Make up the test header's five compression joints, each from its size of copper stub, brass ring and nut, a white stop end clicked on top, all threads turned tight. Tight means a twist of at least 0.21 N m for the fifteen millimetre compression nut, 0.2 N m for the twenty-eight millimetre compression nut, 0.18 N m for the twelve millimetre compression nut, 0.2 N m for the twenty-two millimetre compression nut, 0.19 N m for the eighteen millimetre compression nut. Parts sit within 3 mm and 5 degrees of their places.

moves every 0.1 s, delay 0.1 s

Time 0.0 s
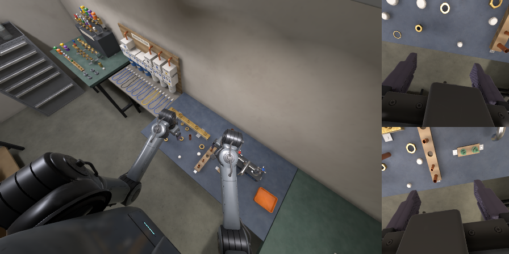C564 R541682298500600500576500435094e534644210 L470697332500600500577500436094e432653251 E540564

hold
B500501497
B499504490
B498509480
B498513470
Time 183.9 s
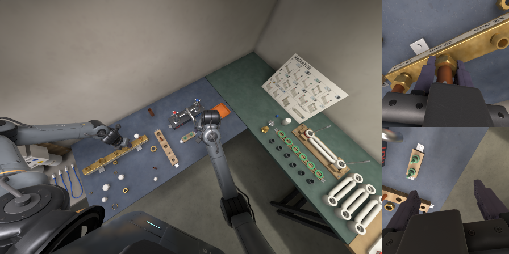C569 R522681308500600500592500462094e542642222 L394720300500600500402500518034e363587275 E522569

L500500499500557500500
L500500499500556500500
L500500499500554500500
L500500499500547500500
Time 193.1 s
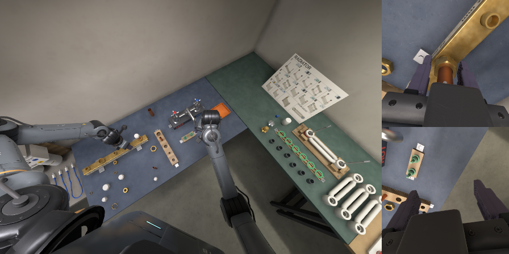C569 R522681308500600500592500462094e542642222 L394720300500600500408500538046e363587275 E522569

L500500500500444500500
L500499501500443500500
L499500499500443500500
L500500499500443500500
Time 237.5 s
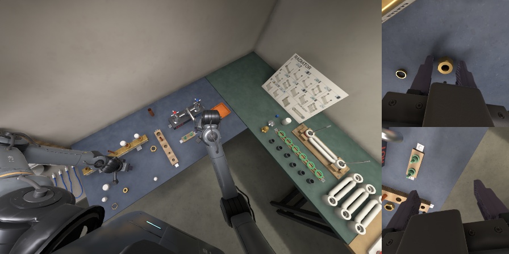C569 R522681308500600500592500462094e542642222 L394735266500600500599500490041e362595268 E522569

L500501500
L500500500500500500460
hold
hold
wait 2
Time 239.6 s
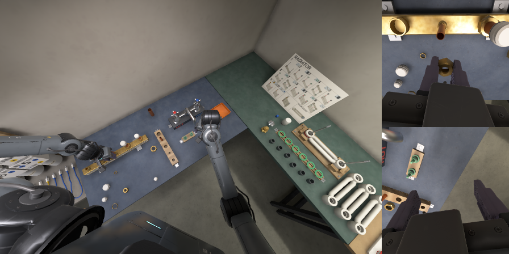C569 R522681308500600500592500462094e542642222 L381700280500600501591500541024e353562261 E522569

L483499521500479500500
L490503513500487500500
L495503505500494500500
L499501501
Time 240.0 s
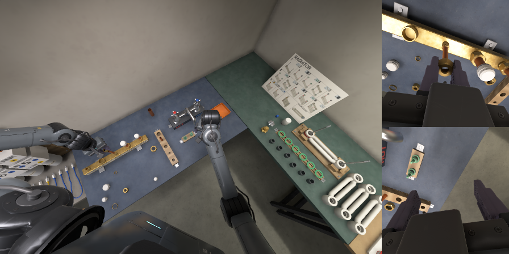C569 R522681308500600500592500462094e542642222 L374697289500600500573500568024e353561260 E522569

hold
hold
L501501500
L502503498
L502504497
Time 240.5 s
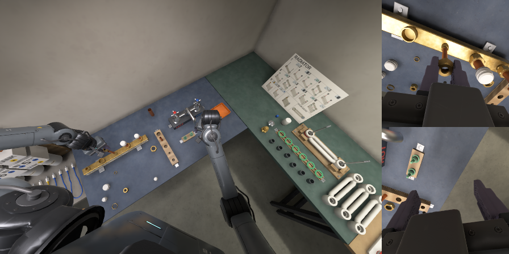C569 R522681308500600500592500462094e542642222 L374698289500600500572500569024e353561261 E522569

L502504497
L502504498
L501505499
L500506500
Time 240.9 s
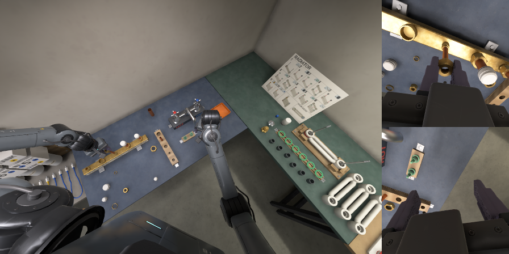C569 R522681308500600500592500462094e542642222 L375700288500600500572500569024e353563261 E522569

L500506500
L500505500
L500505500
L500505500
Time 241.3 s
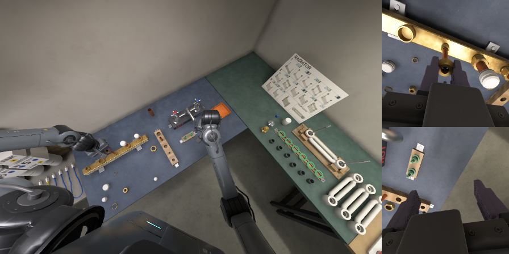C569 R522681308500600500592500462094e542642222 L375702288500600500572500569024e353565262 E522569

L500505500
L500505500
L500504500
L500504500
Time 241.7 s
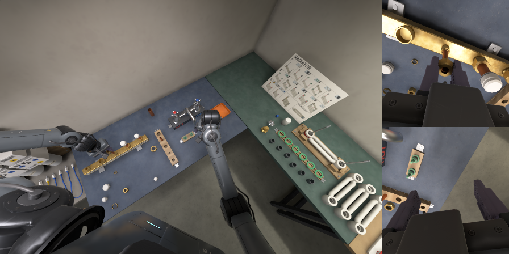C569 R522681308500600500592500462094e542642222 L375705288500600500572500569024e354567263 E522569

L500504500
L500503500
hold
hold
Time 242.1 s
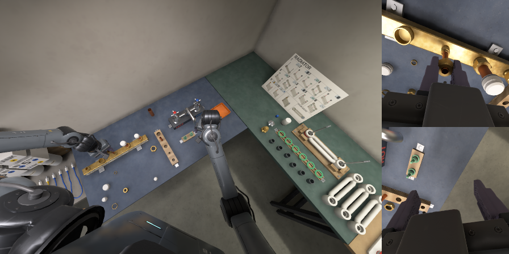C569 R522681308500600500592500462094e542642222 L375706288500600500572500569024e354568263 E522569

L500507500
L500515500
L501522499
L500525500
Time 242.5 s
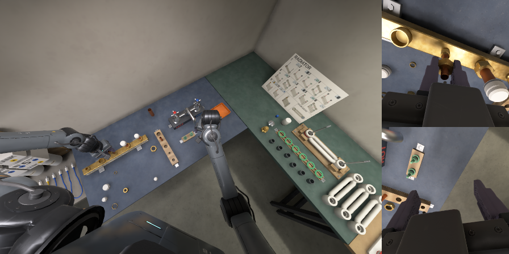C569 R522681308500600500592500462094e542642222 L375711288500600500572500569024e354571264 E522569

L500521500
L500513500
L499506500
L500502500
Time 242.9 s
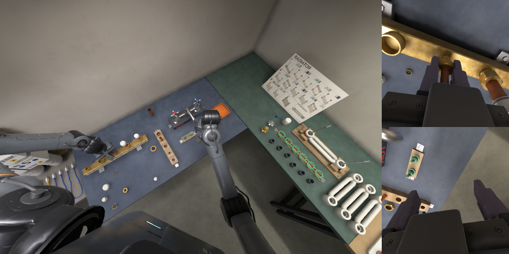C569 R522681308500600500592500462094e542642222 L375718288500600500572500569024e356578267 E522569

hold
hold
L500501500500517500500
L500501500500534500500
L500501500500546500500
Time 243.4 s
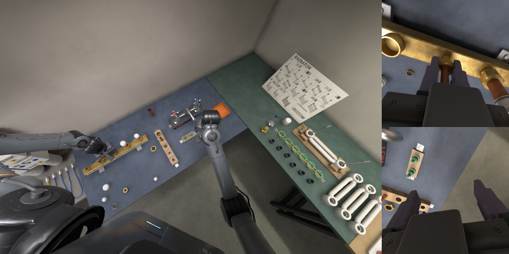C569 R522681308500600500592500462094e542642222 L375718288500600500579500561024e356578267 E522569

L500501500500553500500
L500501500500556500500
L500501500500557500500
L500501500500557500500
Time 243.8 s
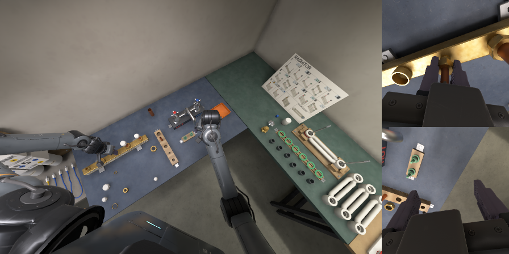C569 R522681308500600500592500462094e542642222 L375718288500600500600500491024e356578267 E522569

L500502500500556500500
L500502500500556500500
L500501500500557500500
L500501500500557500500
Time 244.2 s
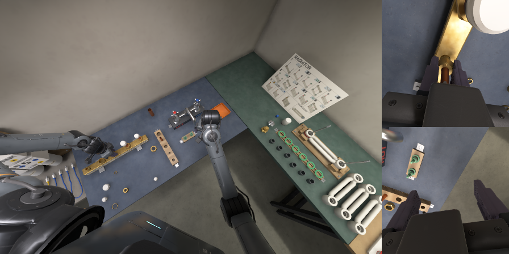C569 R522681308500600500592500462094e542642222 L375718288500600500559500419024e356579267 E522569

L500501500500557500500
L500501500501557500500
L500501500501557500500
L500501499500557500500
